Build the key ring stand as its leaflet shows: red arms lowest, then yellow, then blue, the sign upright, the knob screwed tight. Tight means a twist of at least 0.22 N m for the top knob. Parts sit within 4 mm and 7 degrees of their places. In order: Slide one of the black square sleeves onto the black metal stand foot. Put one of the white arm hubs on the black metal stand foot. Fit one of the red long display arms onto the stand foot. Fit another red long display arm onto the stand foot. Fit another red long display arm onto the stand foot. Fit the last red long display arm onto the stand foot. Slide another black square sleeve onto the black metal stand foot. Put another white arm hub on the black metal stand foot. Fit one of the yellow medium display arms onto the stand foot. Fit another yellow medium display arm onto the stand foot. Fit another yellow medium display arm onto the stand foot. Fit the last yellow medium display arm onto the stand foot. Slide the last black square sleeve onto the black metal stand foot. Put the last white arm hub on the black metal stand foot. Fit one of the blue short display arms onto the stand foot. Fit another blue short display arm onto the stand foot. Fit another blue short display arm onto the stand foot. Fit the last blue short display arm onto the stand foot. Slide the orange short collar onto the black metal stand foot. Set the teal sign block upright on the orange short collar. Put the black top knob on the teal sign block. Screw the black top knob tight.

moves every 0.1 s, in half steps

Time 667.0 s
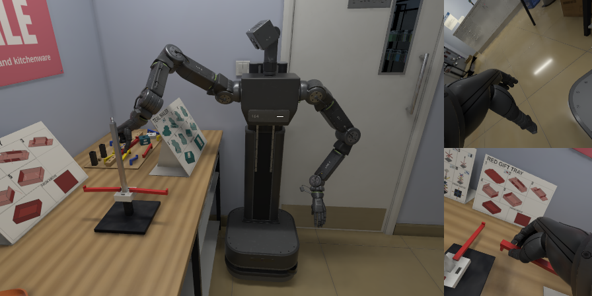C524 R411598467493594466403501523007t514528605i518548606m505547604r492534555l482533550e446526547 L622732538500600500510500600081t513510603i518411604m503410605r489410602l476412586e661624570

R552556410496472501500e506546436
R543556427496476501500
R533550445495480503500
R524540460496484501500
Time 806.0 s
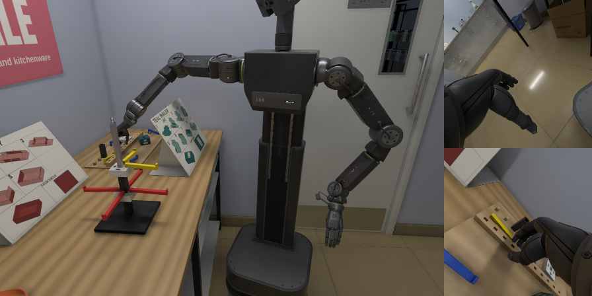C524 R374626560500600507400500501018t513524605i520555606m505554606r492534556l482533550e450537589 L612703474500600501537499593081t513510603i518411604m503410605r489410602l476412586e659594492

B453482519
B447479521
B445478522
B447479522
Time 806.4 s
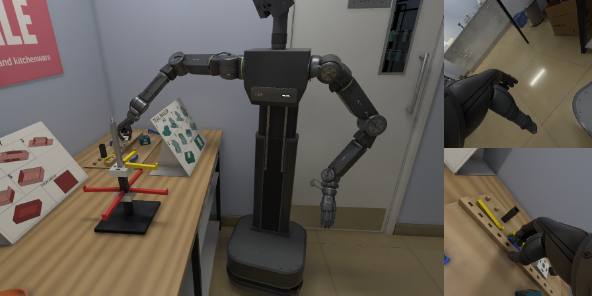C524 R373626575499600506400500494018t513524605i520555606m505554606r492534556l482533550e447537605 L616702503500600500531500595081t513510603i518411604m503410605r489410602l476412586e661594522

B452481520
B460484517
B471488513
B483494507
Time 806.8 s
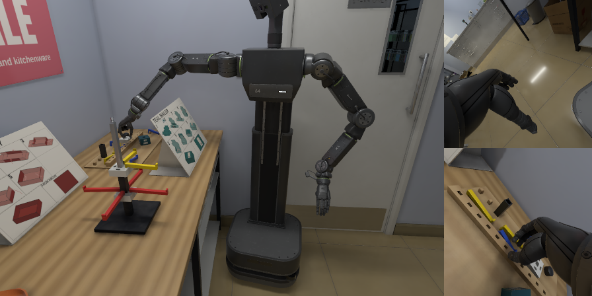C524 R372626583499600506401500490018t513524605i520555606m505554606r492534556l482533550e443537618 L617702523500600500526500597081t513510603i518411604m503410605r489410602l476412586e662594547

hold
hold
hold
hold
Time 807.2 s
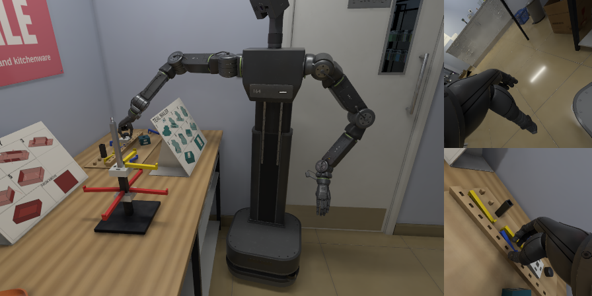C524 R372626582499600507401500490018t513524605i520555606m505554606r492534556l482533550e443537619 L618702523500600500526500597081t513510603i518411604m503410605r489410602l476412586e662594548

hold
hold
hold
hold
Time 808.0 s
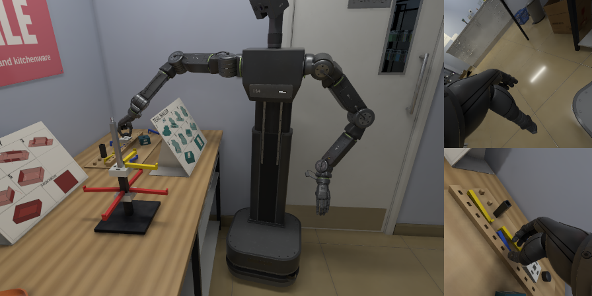C524 R370625584496600507402497482018t513524605i520555606m505554606r492534556l482533550e444537620 L618702523500600500526500597081t513510603i518411604m503410605r489410602l476412586e662594549

R468480548503478509500
R459478561502482508500
R453480555
R450482541499498502500
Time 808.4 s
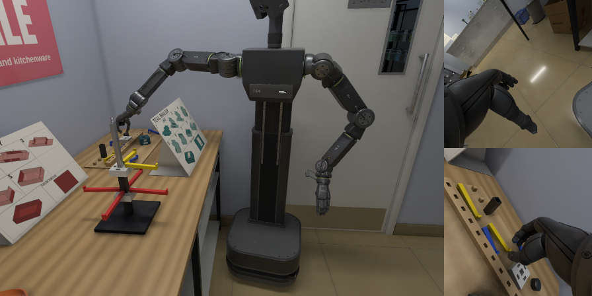C524 R364622593492599507404494473018t513524605i520555606m505554606r492534556l482533550e444534620 L618702523500600500526500597081t513510603i518411604m503410605r489410602l476412586e662594549

R453488516499508497500
R457496495501514496500
R465510469499520494500
R474520453497522493500
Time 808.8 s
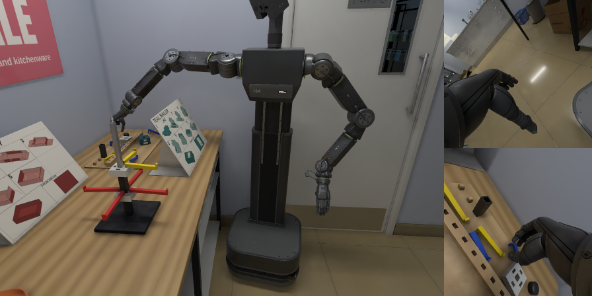C524 R357622592495600507402497481018t513524605i520555606m505554606r492534556l482533550e439533612 L618702523500600500526500597081t513510603i518411604m503410605r489410602l476412586e662594549

R481524449497522493500
R488522453499518494500
R492516468
R498508482
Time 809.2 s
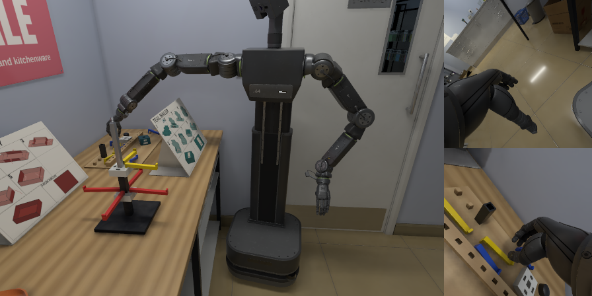C524 R355626585499600507401500490018t513524605i520555606m505554606r492534556l482533550e436538604 L618702523500600500526500597081t513510603i518411604m503410605r489410602l476412586e662594549

R500502493500502500500
hold
hold
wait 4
R502518497
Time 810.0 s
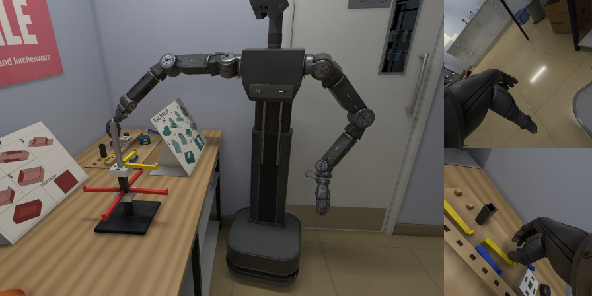C524 R355626585499600507400500490018t513524605i520555606m505554606r492534556l482533550e436538603 L618702523500600500526500597081t513510603i518411604m503410605r489410602l476412586e662594549

R504538493
R504560491
R503568492
R501564496
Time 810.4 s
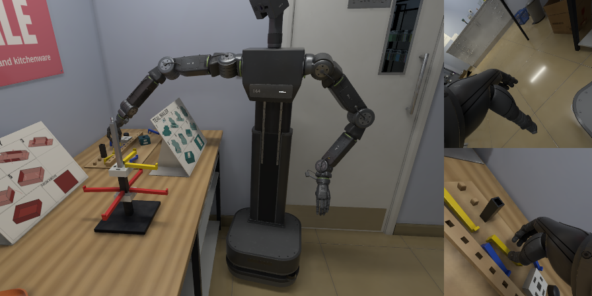C524 R355634584500600506400500490018t513524605i520555606m505554606r492534556l482533550e434542597 L618702523500600500526500597081t513510603i518411604m503410605r489410602l476412586e662594549

R501552498
R502532501
R502516501
hold
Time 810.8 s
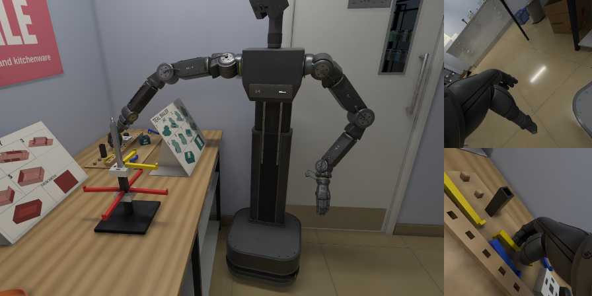C524 R355641584499600506400500490017t513525604i520555606m505554606r492534556l482533550e434548592 L618702523500600500526500597081t513510603i518411604m503410605r489410602l476412586e662594549

hold
hold
hold
Rt500499500i498495499m498495499
Rt501506501i498493500m498494500
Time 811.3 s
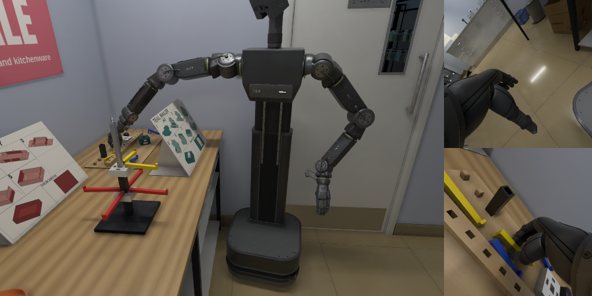C524 R355641584499600507400500490016t513525604i519554605m505553606r492534556l482533550e434548592 L618702523500600500526500597081t513510603i518411604m503410605r489410602l476412586e662594549

Rt501507501
Rt501506500m500497500
Ri499496499m501496499
Ri499494498m501494498
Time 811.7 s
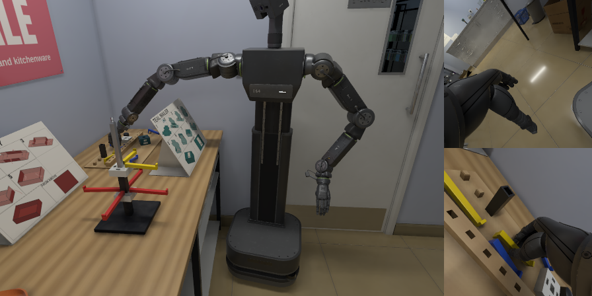C524 R355641584499600507400500490009t513528606i518550606m503550606r492534556l482533550e434548592 L618702523500600500526500597081t513510603i518411604m503410605r489410602l476412586e662594549

Ri499492497m501492496
Ri500492497m500492496
Rt500506499i500492497m500493496
Rm499495497
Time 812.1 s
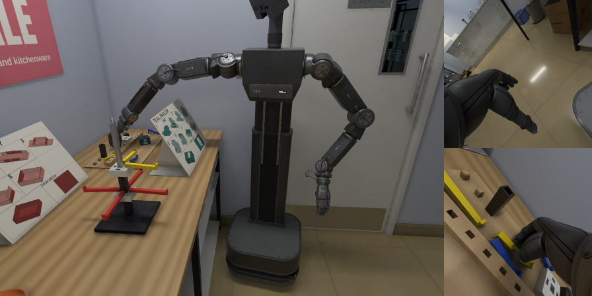C524 R355641584499600507400500490008t513525606i518546605m504546604r492534556l482533550e434548592 L618702523500600500526500597081t513510603i518411604m503410605r489410602l476412586e662594549

hold
hold
R503478499500498500500
R503454499
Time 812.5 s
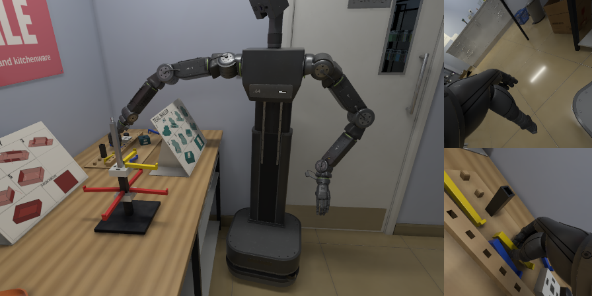C524 R355641583499600507401500490008t513525606i518546605m502545604r492534556l482533550e434548592 L618702523500600500526500597081t513510603i518411604m503410605r489410602l476412586e662594549

R503422495503490499500
R507398490504480501500
R512382482507468500500
R520374475508460498500
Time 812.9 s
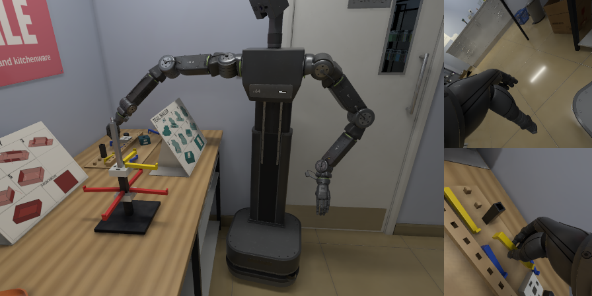C524 R355627582499600509402501482008t513525606i518546605m502545604r492534556l482533550e435539602 L618702523500600500526500597081t513510603i518411604m503410605r489410602l476412586e662594549

R528376466510454499500
R534384460511450498500
R539398456511450498500
R542412456511452498500
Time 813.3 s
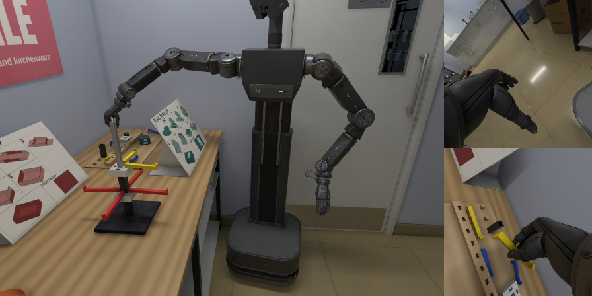C524 R359609577497599515409503458008t513525606i518546605m502545603r492534556l482533550e440531613 L618702523500600500526500597081t513510603i518411604m503410605r489410602l476412586e662594549

R541432460508458498500
R537448462508464498500
R531466468506472499500
R523480477504480498500
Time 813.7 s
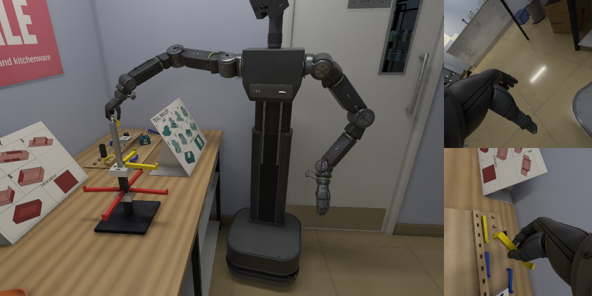C524 R365600571494598519420506440008t513525606i518546605m502545603r492534556l482533550e442528617 L618702523500600500526500597081t513510603i518411604m503410605r489410602l476412586e662594549

R514490486501488498500
R510496492
hold
hold
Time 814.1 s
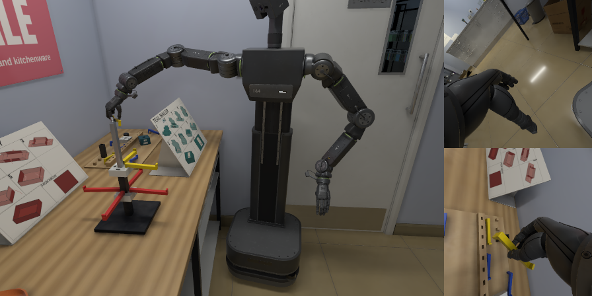C524 R366599569493598519423507436008t513525606i518546605m502545603r492534556l482533550e443528617 L618702523500600500526500597081t513510603i518411604m503410605r489410602l476412586e662594549

hold
hold
B504500501
B515501505
B529502511
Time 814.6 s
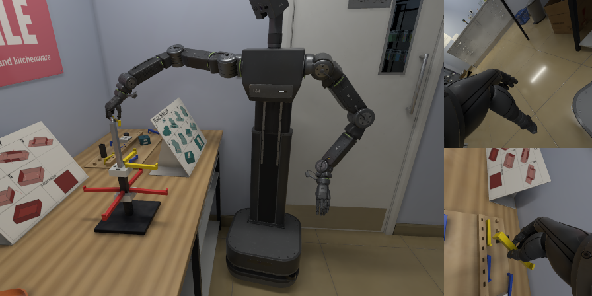C524 R366599566493598518424507436008t513525606i518546605m502545603r492534556l482533550e442528614 L618702522500600500526500597081t513510603i518411604m503410605r489410602l476412586e662594546

B542503516
B550503518
B552504519
B548504518
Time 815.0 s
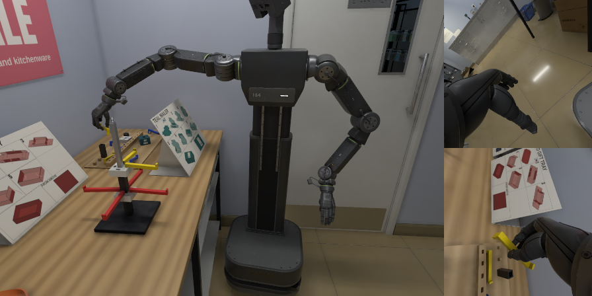C524 R363599534493598519427507432008t513525606i518546605m502545603r492534556l482533550e436528587 L617702503500600501520499598081t513510603i518411604m503410605r489410602l476412586e659594531

B538503514
B524501509
B511500504
B511500504
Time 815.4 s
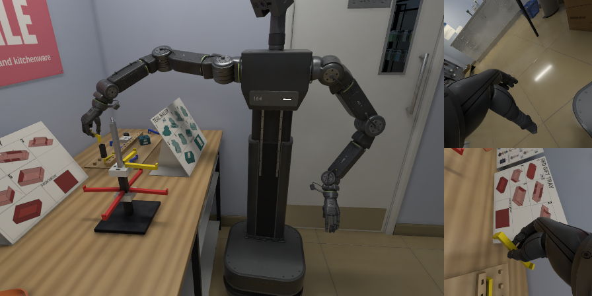C524 R363599516492598518429507430008t513525606i518546605m502545603r492534556l482533550e434528572 L617702493500600501517499598081t513510603i518411604m503410605r489410602l476412586e659594523

B522499508
B536499513
B547499517
B552499519
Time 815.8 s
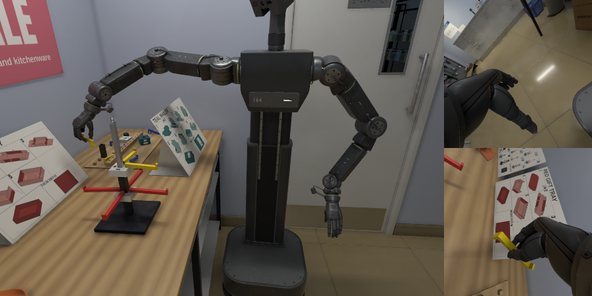C524 R361599496491598517432507427008t513525606i518546605m502545603r492534556l482533550e430528553 L616702482500600500514500599081t513510603i518411604m503410605r489410602l476412586e657594512

B550499518
B543499516
B531499512
B516500506
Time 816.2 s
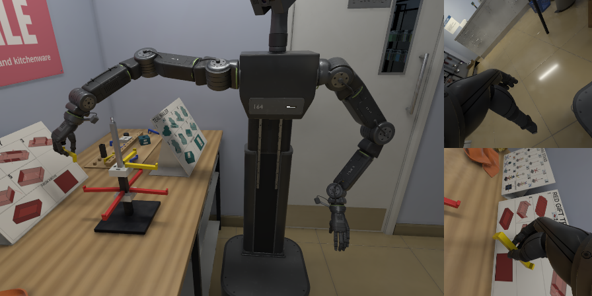C524 R360599467490598518436508424008t513525606i518546605m502545603r492534556l482533550e427528529 L615702465500600501509499600081t513510603i518411604m503410605r489410602l476412586e655594499

hold
hold
hold
hold
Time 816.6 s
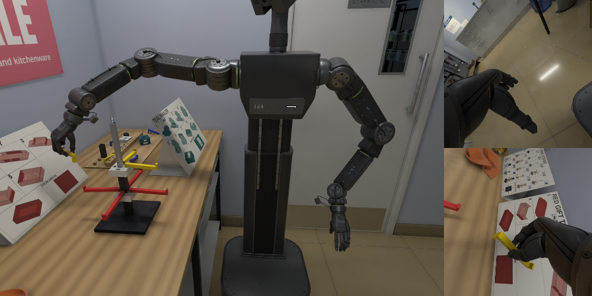C524 R360599467490598517436507424008t513525606i518546605m502545603r492534556l482533550e427528528 L616702466500600500509500600081t513510603i518411604m503410605r489410602l476412586e655594498

hold
hold
hold
hold
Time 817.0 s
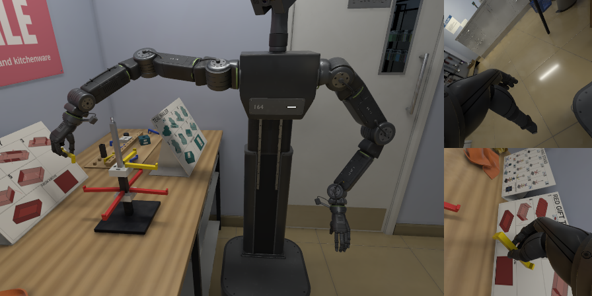C524 R360599466490598517436507424008t513525606i518546605m502545603r492534556l482533550e427528527 L615702465500600500509500600081t513510603i518411604m503410605r489410602l476412586e655594498

E497501
E480504
E449511
E415518
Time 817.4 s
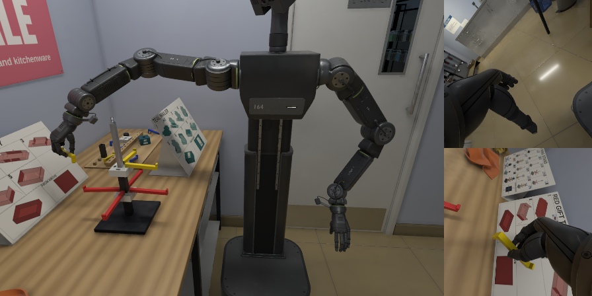C524 R360599466490598517436507424008t513525606i518546605m502545603r492534556l482533550e427528527 L615702465500600500509500600081t513510603i518411604m503410605r489410602l476412586e655594498

E389524
E378526
E385524
E408519
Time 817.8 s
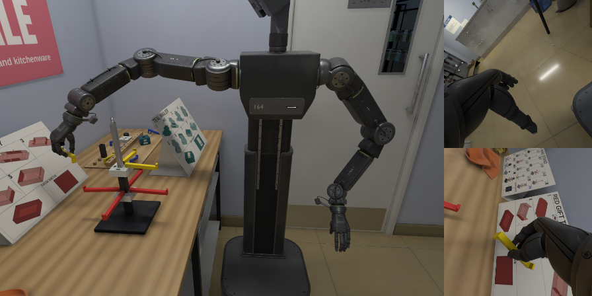C524 R360599466490598517436507424008t513525606i518546605m502545603r492534556l482533550e427528527 L615702465500600500509500600081t513510603i518411604m503410605r489410602l476412586e655594498

E444512
hold
hold
hold
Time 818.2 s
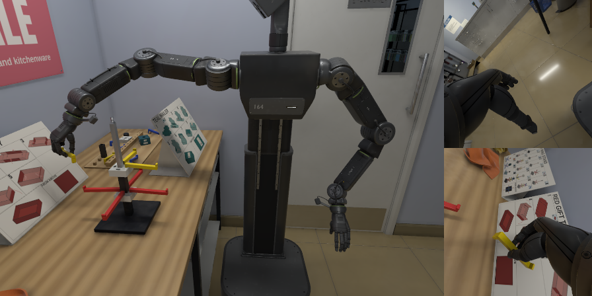C524 R360599466490598517436507424008t513525606i518546605m502545603r492534556l482533550e427528527 L615702465500600500509500600081t513510603i518411604m503410605r489410602l476412586e655594498

hold
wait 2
R516494490502496500500
R534490480502490500500
R556484464504482500500
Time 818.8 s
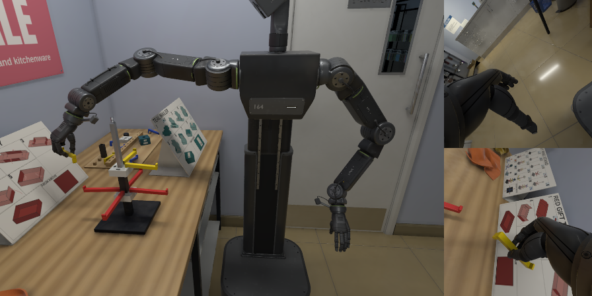C524 R362598465490598518437508422008t513525606i518546605m502545603r492534556l482533550e427527528 L615702465500600500509500600081t513510603i518411604m503410605r489410602l476412586e655594498

R572478454506472502500
R584474446508464500500
R592474440510458500500
R596474438512456500500
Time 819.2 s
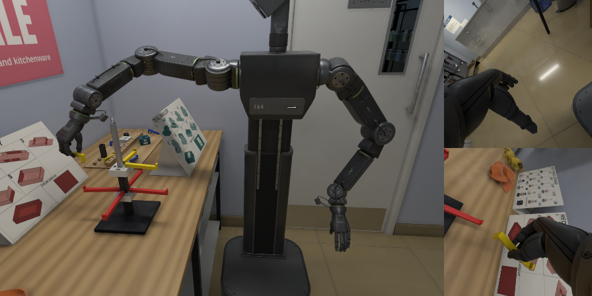C524 R374595457486597520452511413008t513525606i518546605m502545603r492534556l482533550e427526528 L616702465500600500509500600081t513510603i518411604m503410605r489410602l476412586e655594498

R600474436512454500500
R600472436510456500500
R596472438510458500500
R586476444508464500500
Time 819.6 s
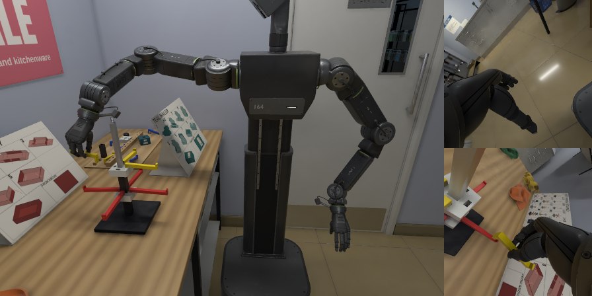C524 R389591446481596522473516405008t513525606i518546605m502545603r492534556l482533550e427525526 L616702465500600500509500600081t513510603i518411604m503410605r489410602l476412586e655594498

R576480452508470500500
R560484462506478500500
R546486472504484500500
R528490484
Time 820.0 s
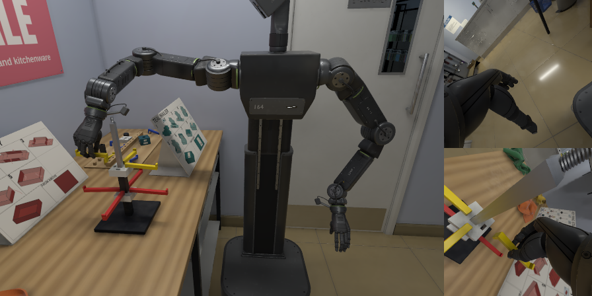C524 R399588439477595522487520403008t513525606i518546605m502545603r492534556l482533550e426526523 L616702465500600500509500600081t513510603i518411604m503410605r489410602l476412586e655594498

R516494492
hold
hold
hold
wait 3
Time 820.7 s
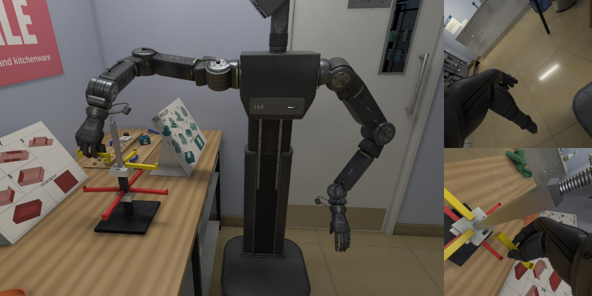C524 R400588438477595522489520403008t513525606i518546605m502545603r492534556l482533550e425526523 L616702465500600500509500600081t513510603i518411604m503410605r489410602l476412586e655594498

R512504500500498502500
R520510500502498502500
R524516500502496504500
R524520500e498508496
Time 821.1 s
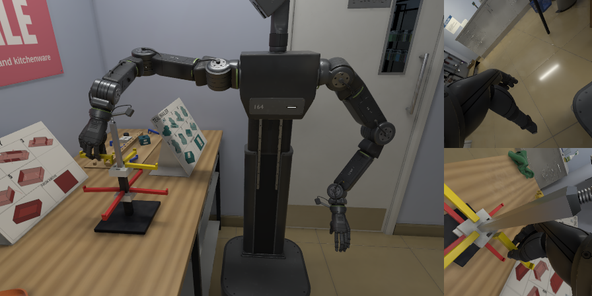C524 R403589438476594523490521403008t513525606i518546605m502545603r492534556l482533550e425526522 L616702465500600500509500600081t513510603i518411604m503410605r489410602l476412586e655594498

R518522500502498502500
R510522500
R506516500
hold
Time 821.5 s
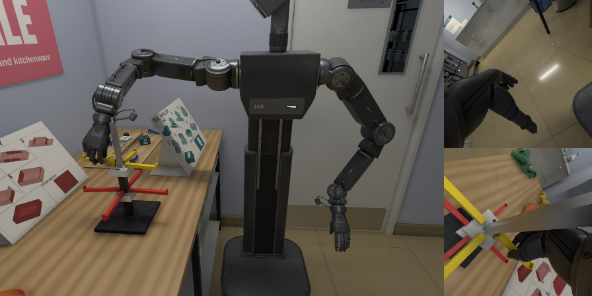C524 R404593438475594523490521403008t513525606i518546605m502545603r492534556l482533550e425527522 L616702465500600500509500600081t513510603i518411604m503410605r489410602l476412586e655594498

hold
hold
hold
R502508500
R502518500
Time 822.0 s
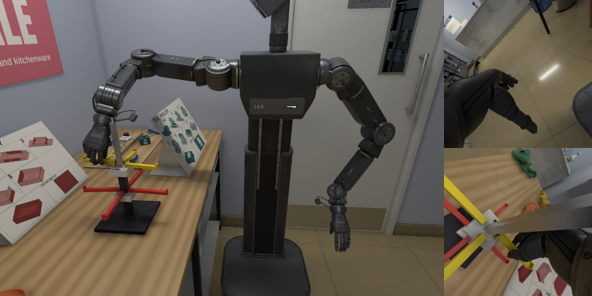C524 R404594438475594523490521403008t513525606i518546605m502545603r492534556l482533550e425527522 L616702465500600500509500600081t513510603i518411604m503410605r489410602l476412586e655594498

R502518500
hold
hold
hold
hold
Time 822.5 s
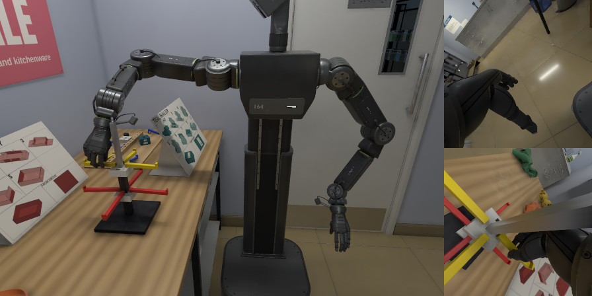C524 R404596438475594523490521403008t513525606i518546605m502545603r492534556l482533550e425528521 L616702465500600500509500600081t513510603i518411604m503410605r489410602l476412586e655594498

Rt500504499i500501500m500502501
Rt501500500i500499500m500499500
Rt500499500i500501500m500501500
Rt500498500i500501500m500501499
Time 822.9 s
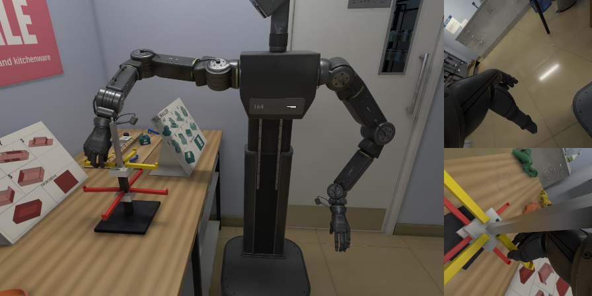C524 R404596438475594523491521403011t513523606i518547605m502546604r492534556l482533550e425528521 L616702465500600500509500600081t513510603i518411604m503410605r489410602l476412586e655594498

R502498502t500498500i500502500m500502500
Rt500497500i500503500m499503500
Rt500494499i500508500m500509501
Rt500497498i501508500m501508501
